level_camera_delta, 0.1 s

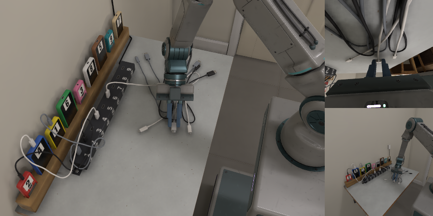R 31 865 564, -3 71 -70, 100 1 -3, 15. Base. Camera 891, 0 81 58, 100 1 0

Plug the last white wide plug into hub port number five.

R491474497506494504485 B500500500
